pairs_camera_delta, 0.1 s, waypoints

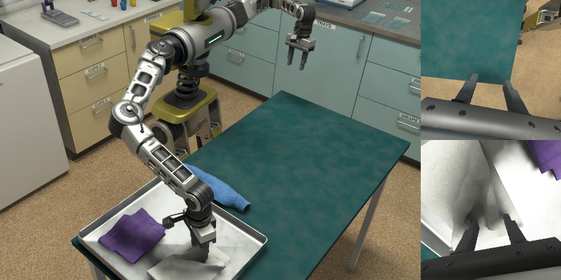R -31 308 1182, -1 79 62, -47 -55 69, 49. L 349 -310 1699, -8 83 55, -69 -45 57, 51. Base. Camera 1003, 1 -79 -62

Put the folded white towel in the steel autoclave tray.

R: position x=+0 y=+4 z=+3 rotation rx=-0.1 ry=+0.0 rz=+0.0 | L: position x=+0 y=+0 z=-1 | base forward=+0 left=+0 turn_left=+0.0
